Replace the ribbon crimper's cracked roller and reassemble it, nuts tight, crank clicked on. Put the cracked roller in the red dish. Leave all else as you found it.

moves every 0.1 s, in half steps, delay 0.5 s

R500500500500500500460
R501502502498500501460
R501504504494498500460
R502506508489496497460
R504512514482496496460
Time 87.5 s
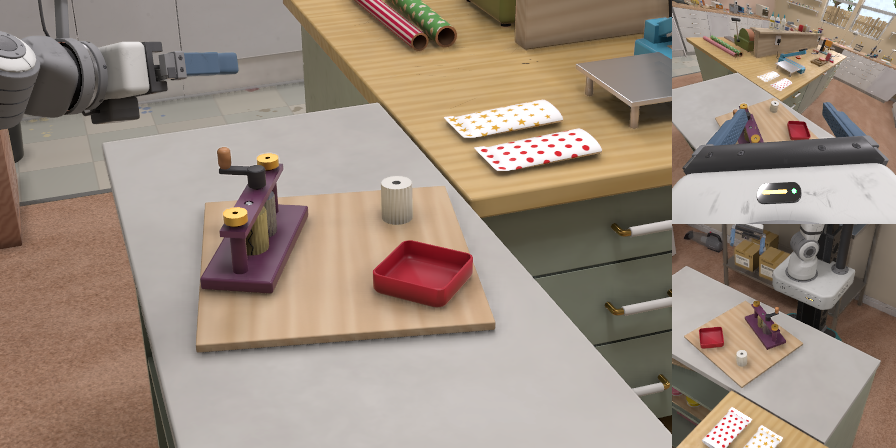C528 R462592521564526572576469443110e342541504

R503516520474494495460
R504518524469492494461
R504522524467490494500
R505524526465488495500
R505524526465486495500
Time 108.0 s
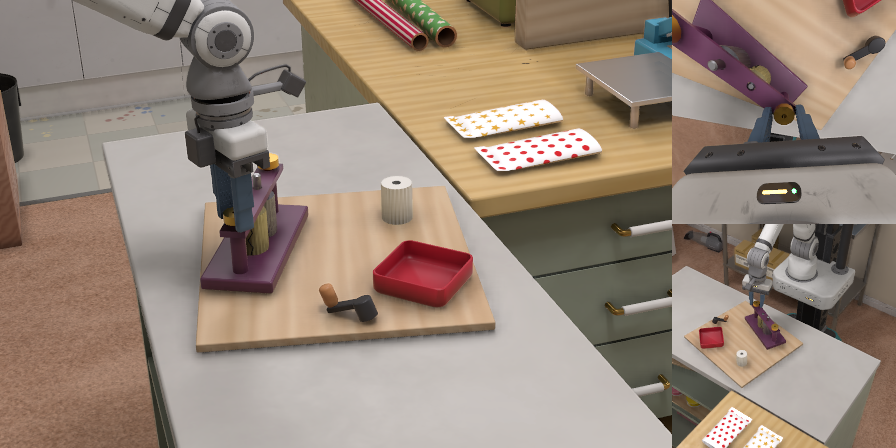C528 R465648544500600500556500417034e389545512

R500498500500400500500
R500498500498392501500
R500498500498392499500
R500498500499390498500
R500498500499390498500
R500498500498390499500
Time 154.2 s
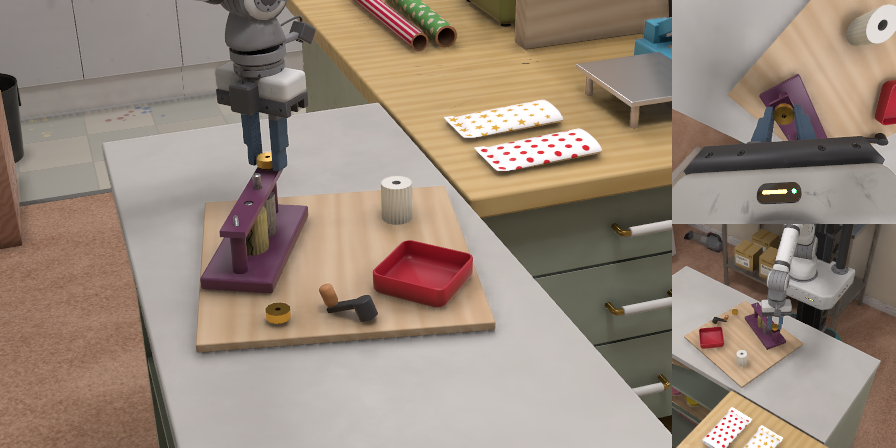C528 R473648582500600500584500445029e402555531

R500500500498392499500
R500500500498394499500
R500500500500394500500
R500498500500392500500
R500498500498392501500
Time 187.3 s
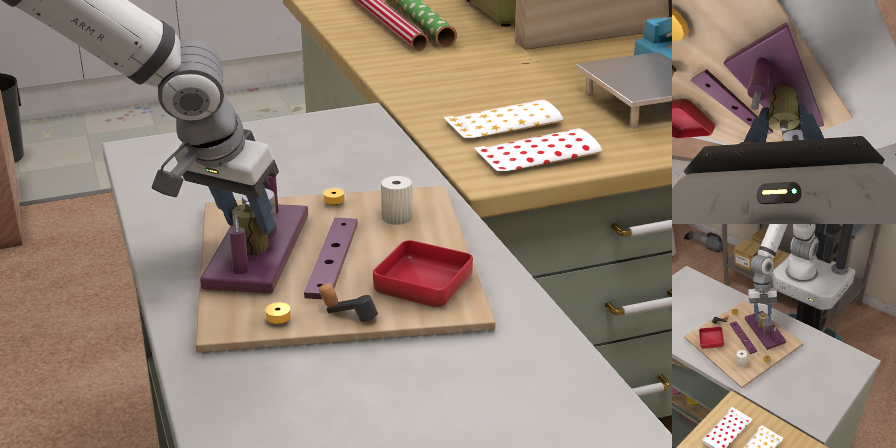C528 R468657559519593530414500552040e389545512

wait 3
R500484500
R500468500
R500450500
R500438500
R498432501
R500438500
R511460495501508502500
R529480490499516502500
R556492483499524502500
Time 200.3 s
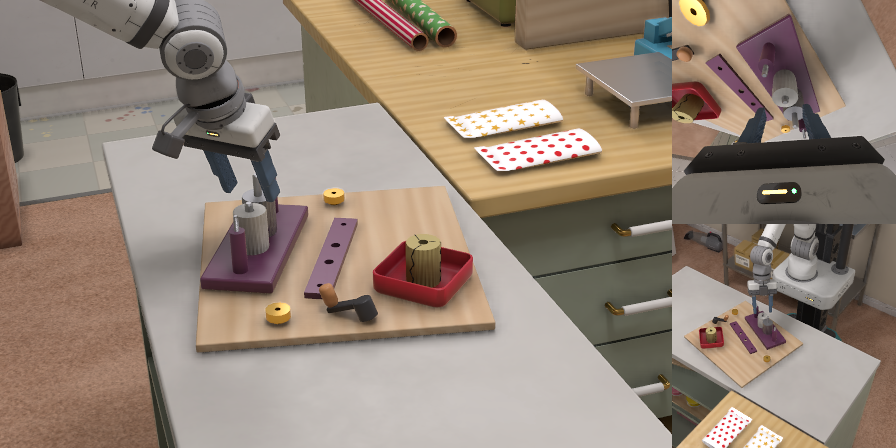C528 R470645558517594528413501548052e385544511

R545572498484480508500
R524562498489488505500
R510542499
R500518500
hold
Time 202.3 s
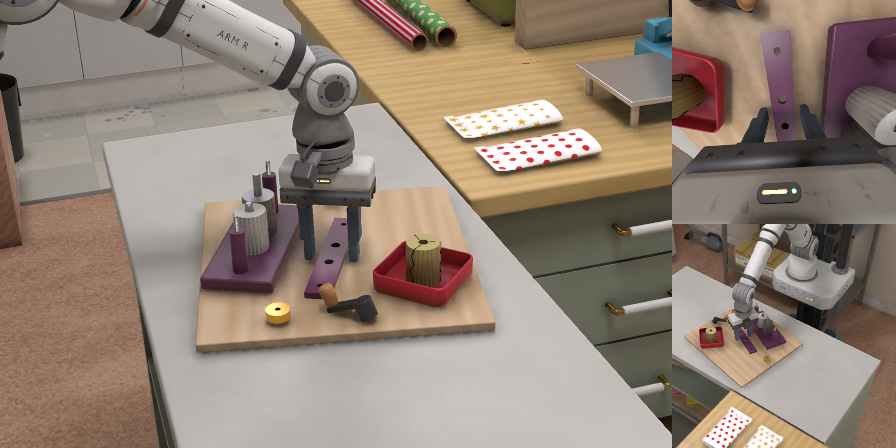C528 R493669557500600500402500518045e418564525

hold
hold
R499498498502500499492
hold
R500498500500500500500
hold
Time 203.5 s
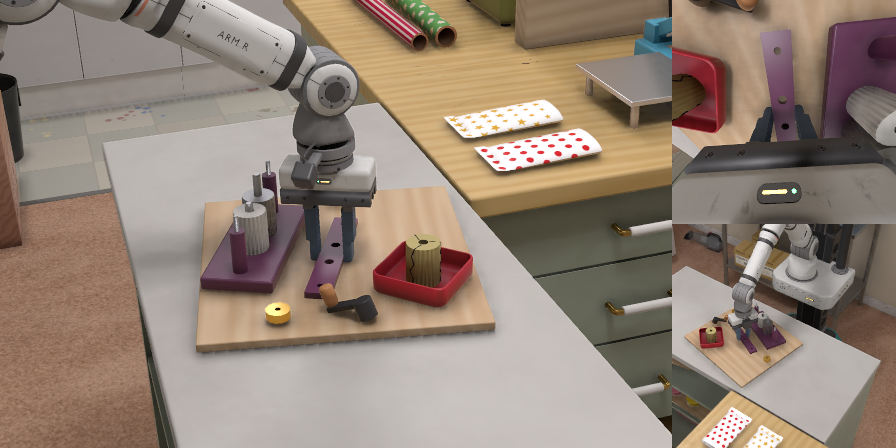C528 R493669557500600500402500518031e418564525

R485426504
R463420510
R441424513
R428430517
R424438518
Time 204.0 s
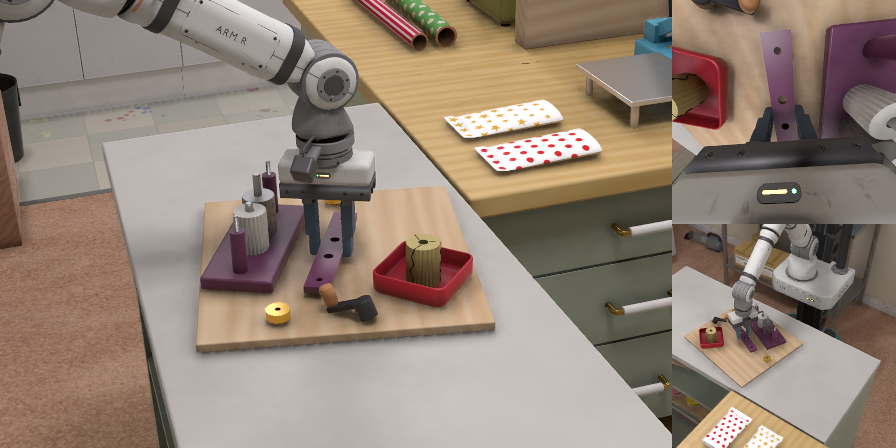C528 R493667557500600500402500518031e417562525

R430456518
R444474515
R467496509
R488512503
R498512501
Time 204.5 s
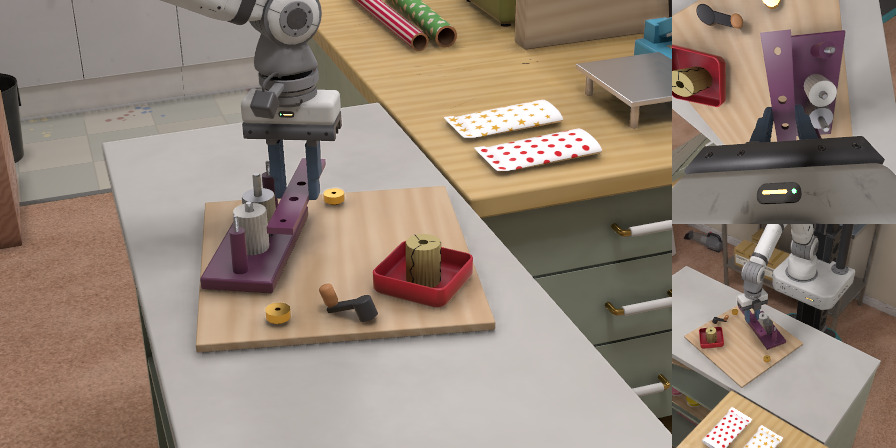C528 R483648559500600500402500518031e403553521

R500504500500502500500
hold
hold
R499502498
R499506498
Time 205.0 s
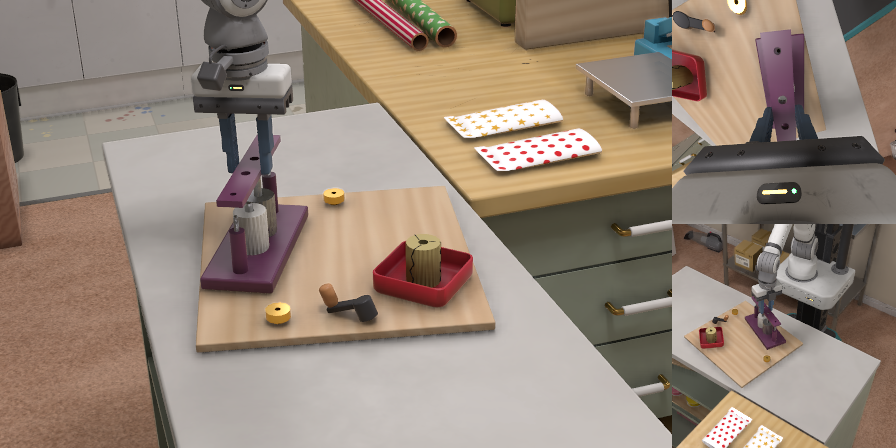C528 R469641563500600500402500518031e393548520

R499512498
R500516500
R500516500
R500516500
hold
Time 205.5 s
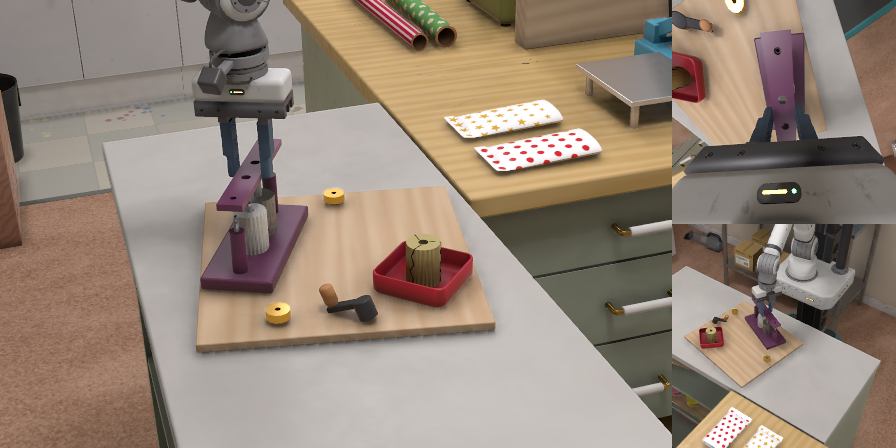C528 R469642563500600500402500519031e393548520

R500502500
hold
hold
R500506500
R500514500
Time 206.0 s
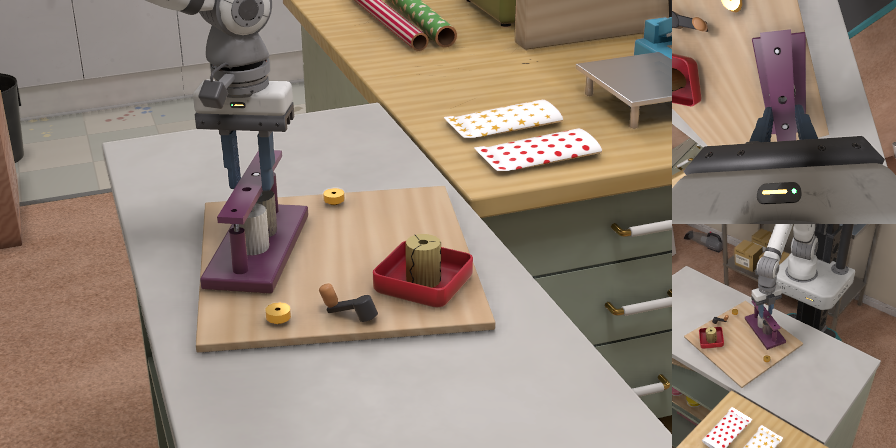C528 R469647563500600500402500519031e395549521

R500518500
R500516500
hold
hold
hold
R500502500500500500513
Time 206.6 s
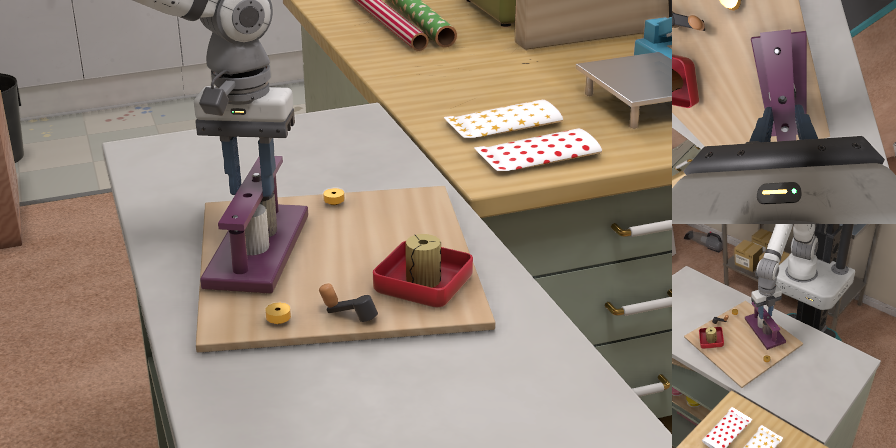C528 R469649563500600500402500519031e395549521

hold
hold
hold
hold
hold
R499486498
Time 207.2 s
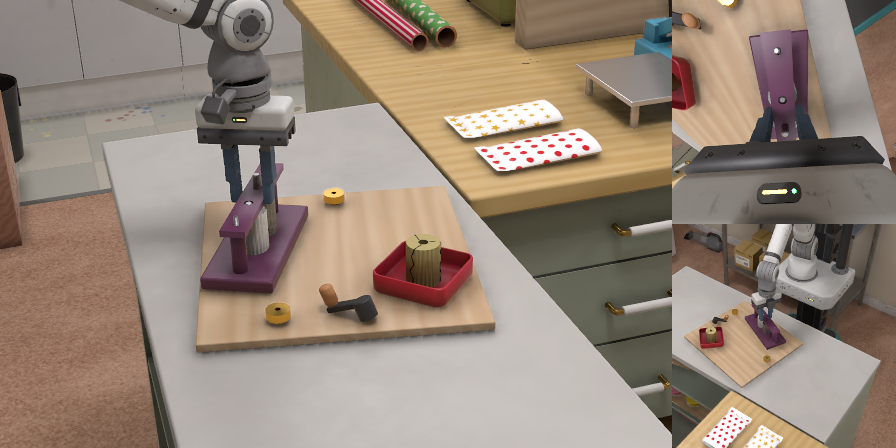C528 R469651563500600500402500519034e396550521

R500470500500498500500
R502458506500488500500
R507456511500480500500
R513470517500472500500
R519488524500468500500
R524498535500466500500
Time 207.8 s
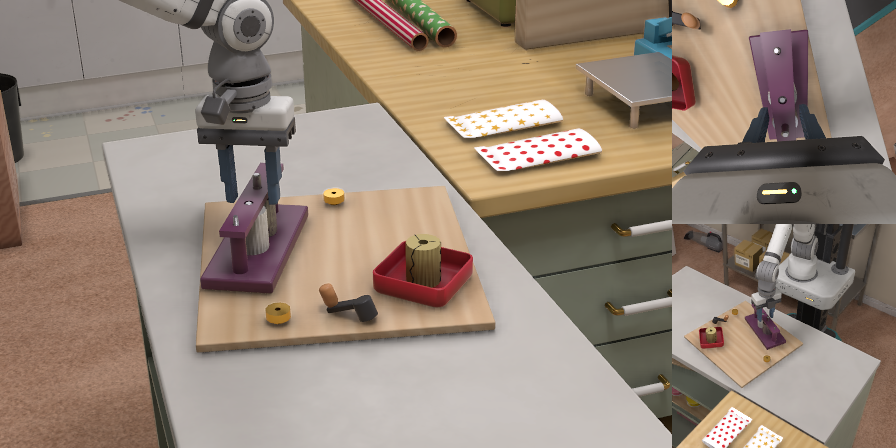C528 R469650563500600500402500519044e396549521

R527500540500464500500
R530500542500464500500
R532500541500466500500
R530500542500466500500
R530500542500466500500
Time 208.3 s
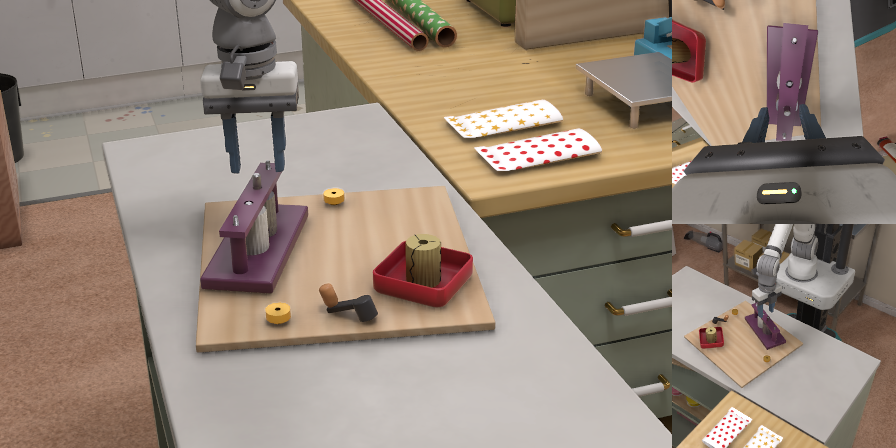C528 R472642566500600500400500499044e396550522

R530500542499466498500
R532500543501466498500
R530504542500466500500
R530512542500466500500
R527534540500466500500
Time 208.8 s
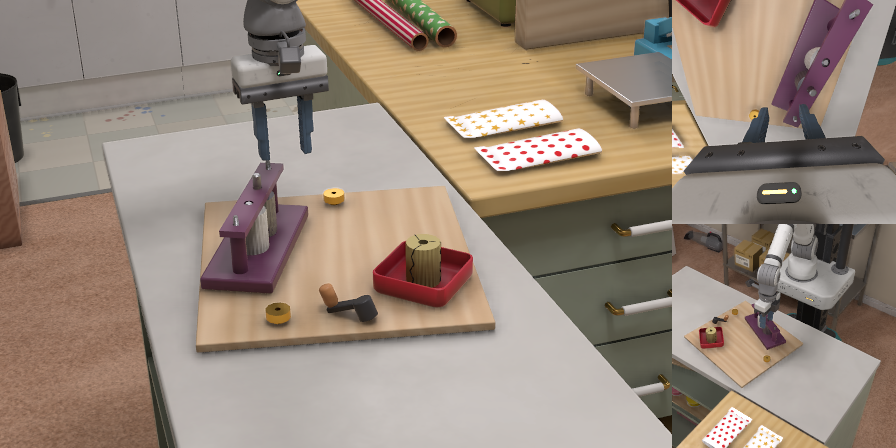C528 R480642578499600500406499466044e404556529

R524556535500466500500
R519572526500466500500
R515574519502466499500
R509556510501472498500
R503536503499482498500
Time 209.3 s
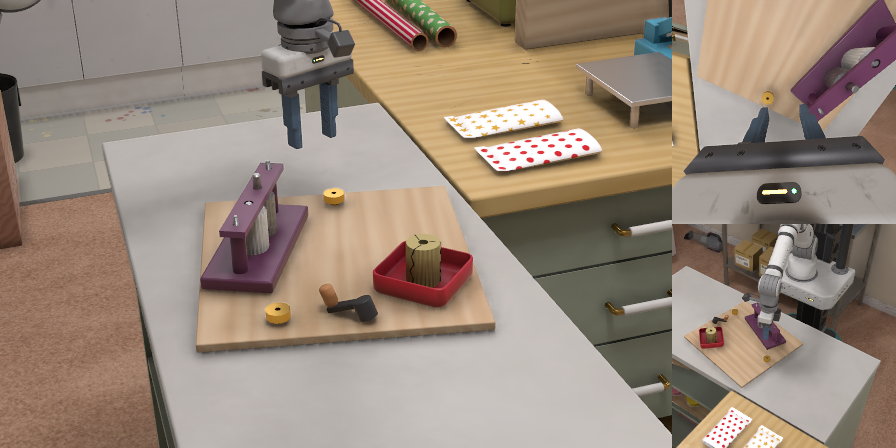C528 R488643589500600499422499437044e413565537

R500516500500490500500
hold
R500500500
hold
R500500500500502500500
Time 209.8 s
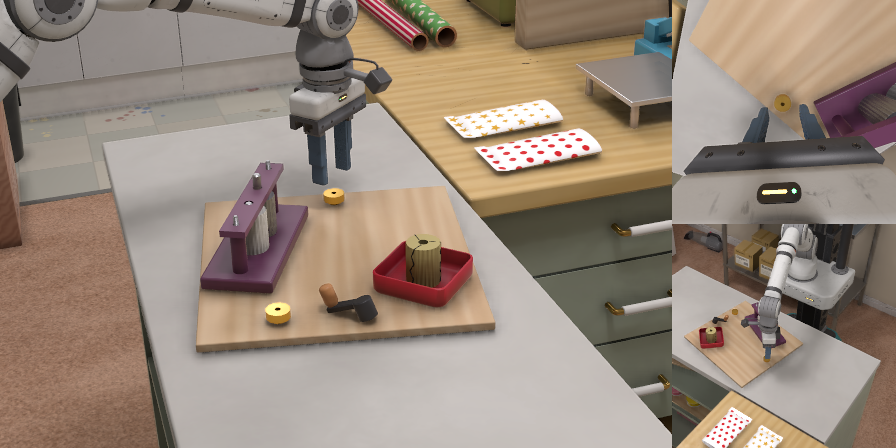C528 R493660596500600500445500416044e420575544

R502510499500510500500
R502522499500516500500
R500528500500518500500
R500526500500518500500
R500516500500512500500
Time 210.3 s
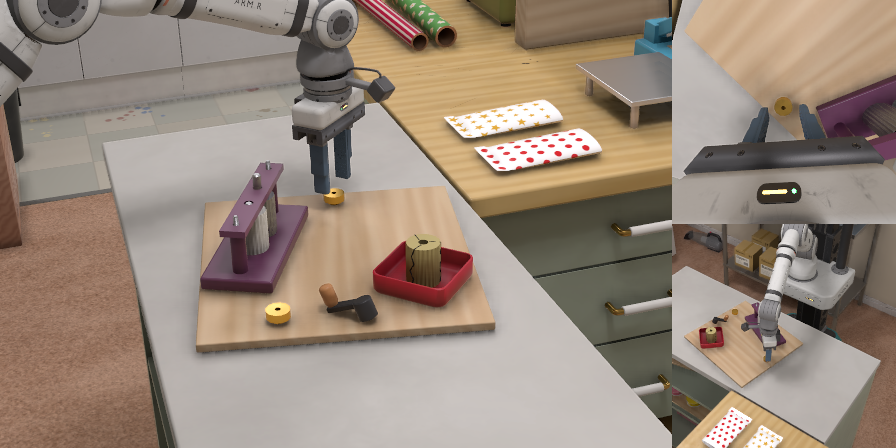C528 R493663596500600500449500414044e420575544

hold
hold
R499498498500500500480
hold
hold
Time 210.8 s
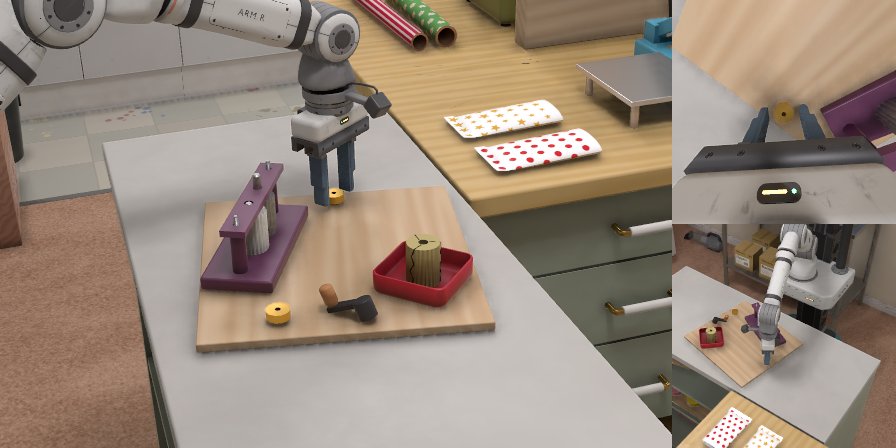C528 R493668596500600500438500422044e422577545

hold
hold
hold
R498500501500500500495
hold
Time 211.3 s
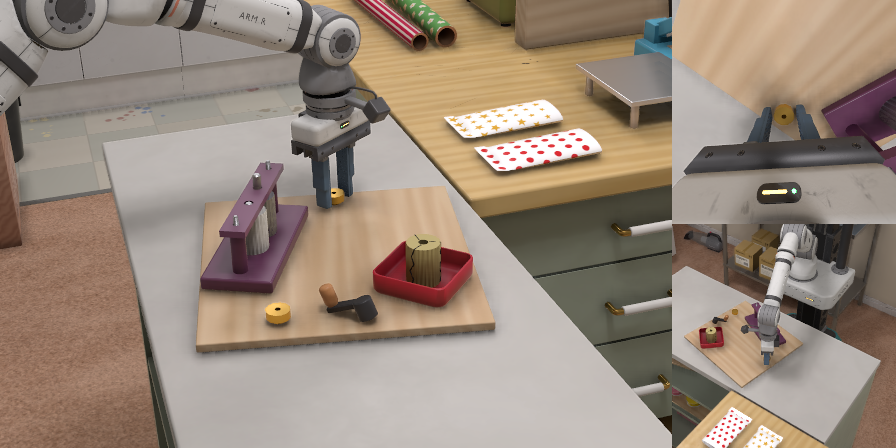C528 R494669596500600500436500423030e422577545

hold
hold
R500486500500492500500
R498472499500484500500
R490450492500476500500
R479432485500470500500
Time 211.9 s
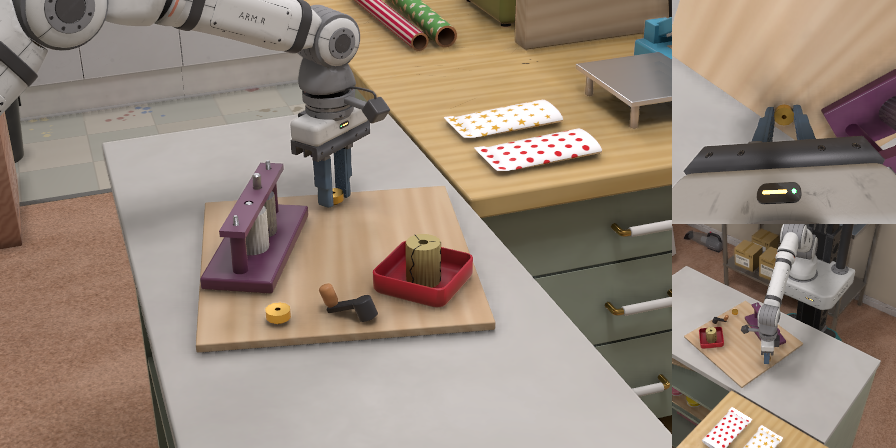C528 R493669596500600500436499423027e422577545

R467420478500468500500
R460420473500468500500
R453430469500468500500
R450444466500468500500
R452466467500466500500
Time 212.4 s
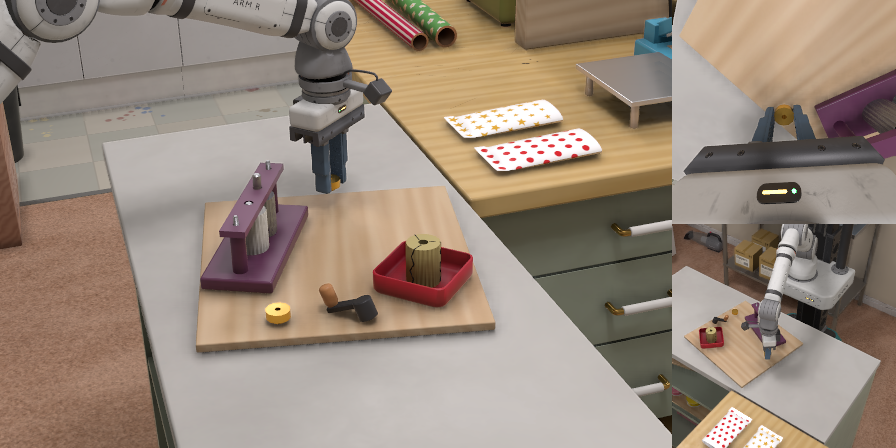C528 R492661595500600500448499415027e420575544

R457484470498466501500
R465496476498468501500
R475500484500470500500
R487506491500474500500
R495510495500482500500
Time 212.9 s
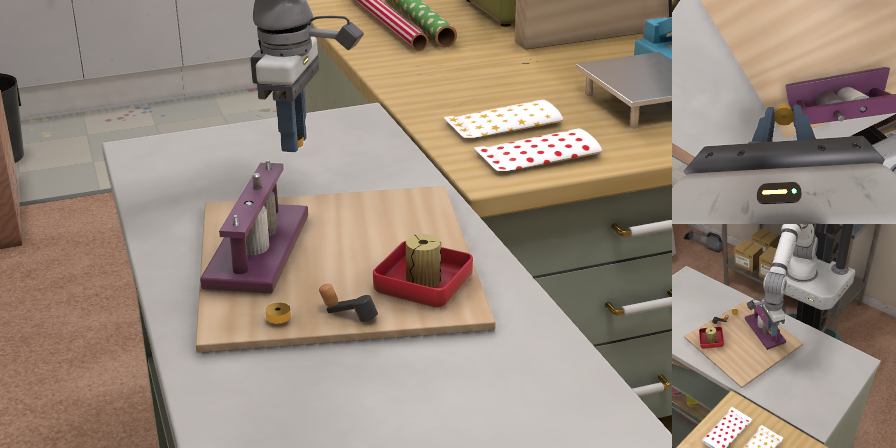C528 R480643587500600500476500403027e408560535

R498508499500490500500
hold
hold
R502504501
R502508501
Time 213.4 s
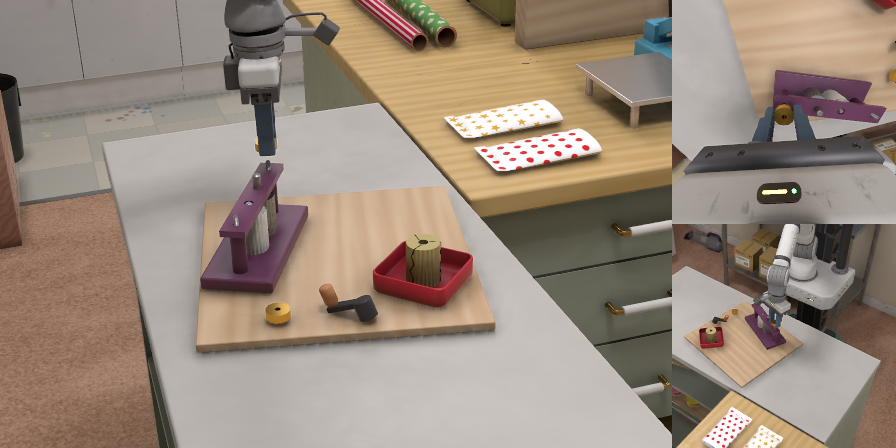C528 R473643582500600500504500400027e401554530

R502510499
R500510500
R500512500
R498512501
hold
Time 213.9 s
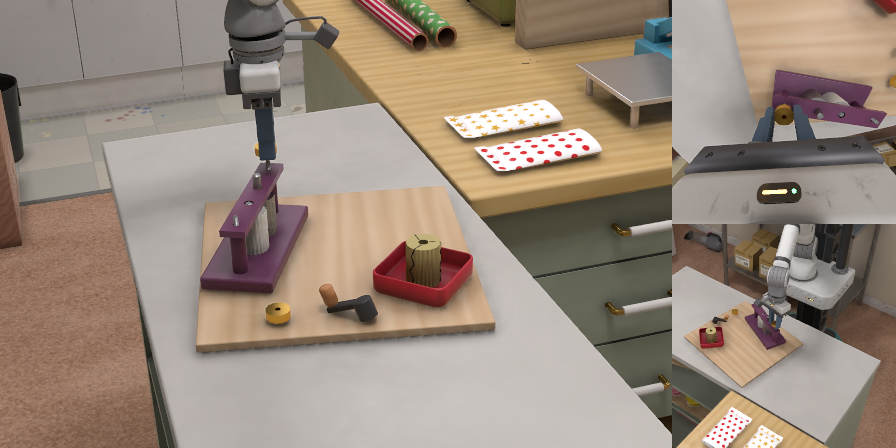C528 R473644582500600500507500400027e401554530

hold
R500502500
R500504500500508500500
R500504500501544502500
R500504500501582502500
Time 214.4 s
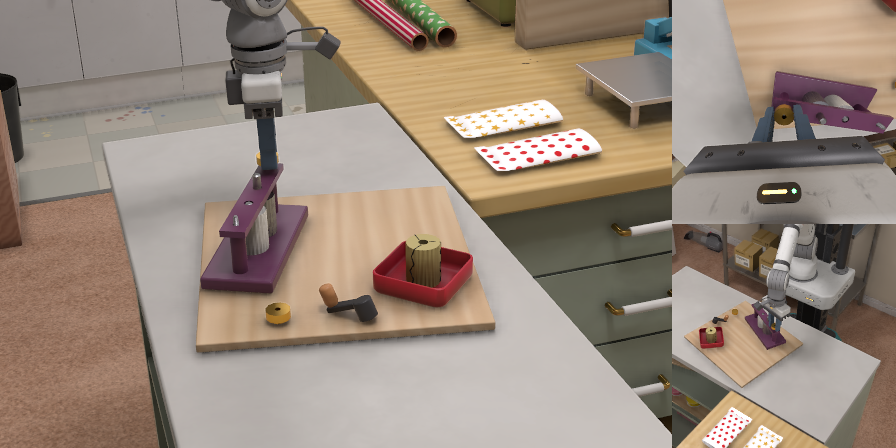C528 R473647582500600500507500400027e402555531

R498504501500600500500
R499504502502604499500
R499504502502604501500
R501504502502606501500
R501504504502606499500
R501504504502604499500
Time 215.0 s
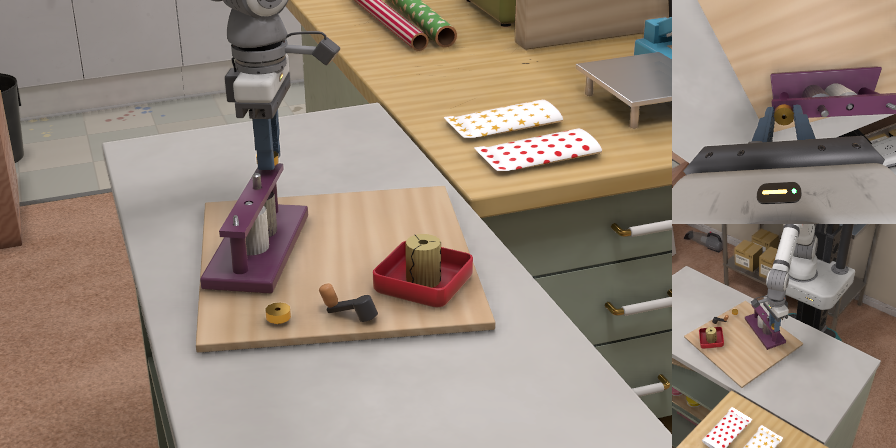C528 R473647582500600500484500401027e402555531

R501504504502604499500
R503504505502604499500
R503504505502604499500
R505504505502606499500
R505504505504606499500
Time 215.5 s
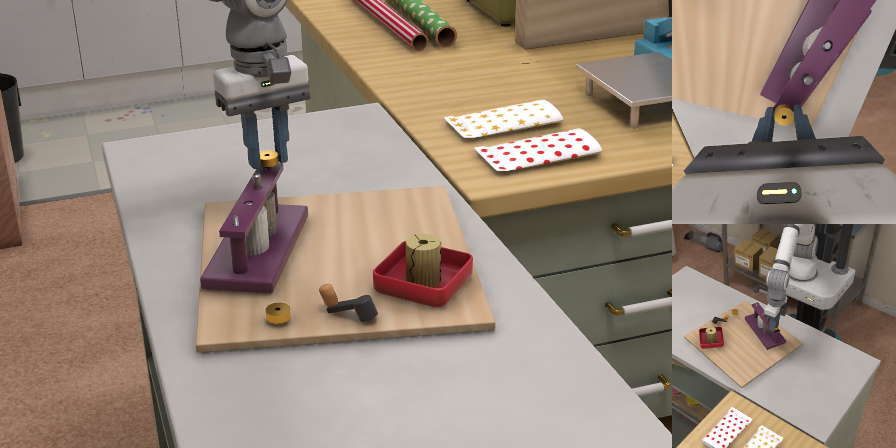C528 R473647582500600499406500466027e402555531

R505504505504604499500
R507504504502604499500
R507504502502606499500
R507504502501606498500
R509504502501604498500
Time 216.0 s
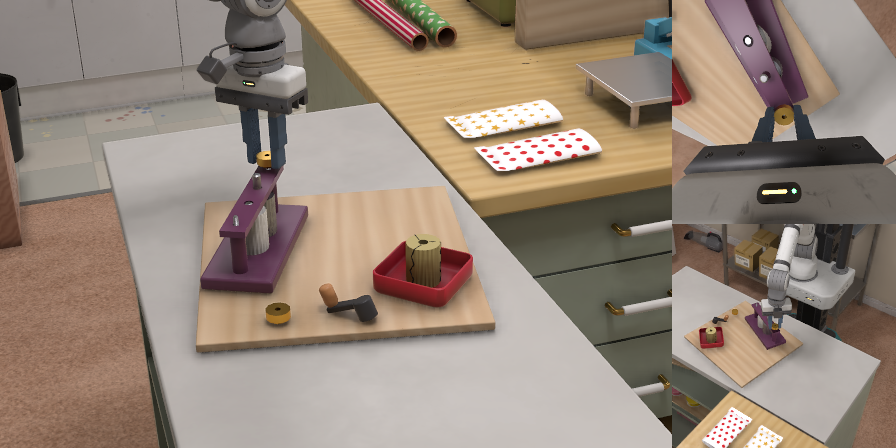C528 R472647582499600499419500559027e402555531

R508504500502604499500
R508504500502606499500
R508504498501606498500
R508504498499604498500
R506504498500604500500
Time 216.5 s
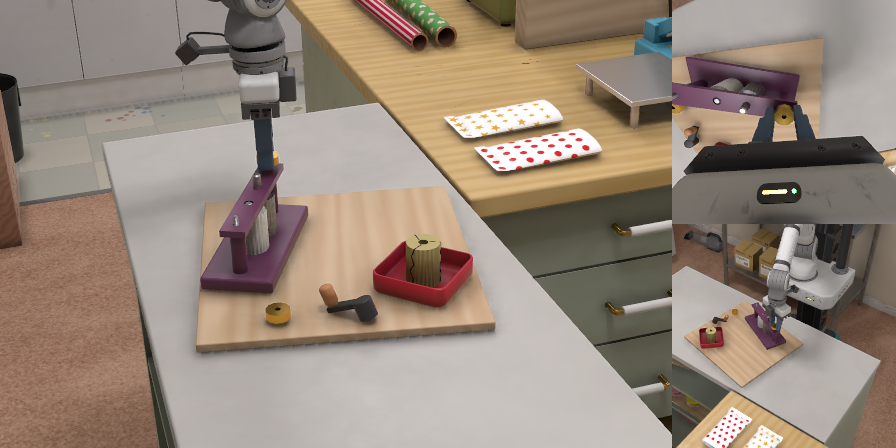C528 R472647582499600500504500600027e402555531

R505504497500604500500
R505504497500604500500
R505504497500606500500
R503504497500606500500
R503504497500598500500
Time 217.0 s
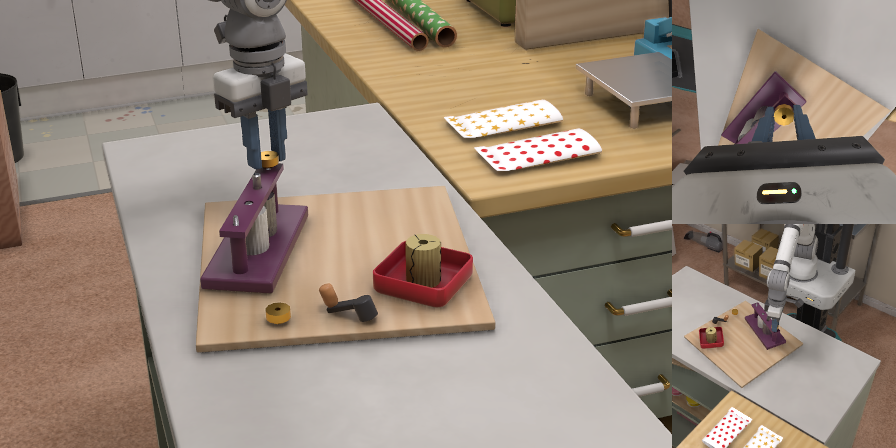C528 R473647583499600500585501553027e402555531

R501504498500562500500
R501504498
hold
hold
R501504498500500500510
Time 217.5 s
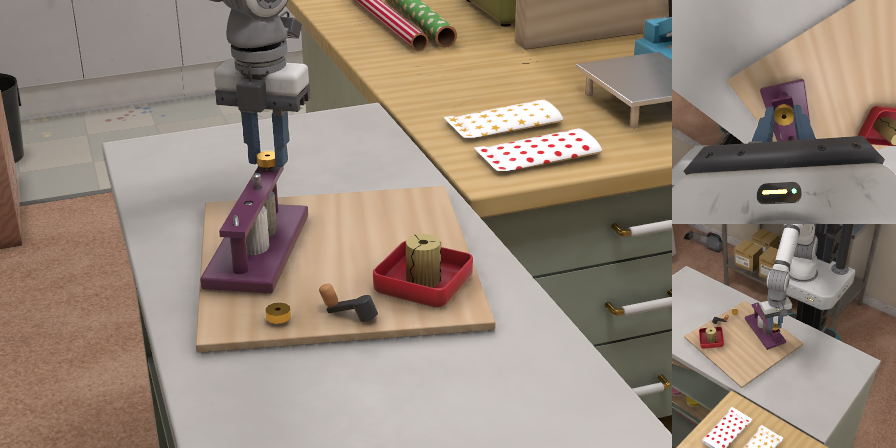C528 R473647583499600500591501460027e402555531

R501504498500500500507
hold
hold
R500500500499476498500
R500500500499432498500
R500500500500402500500
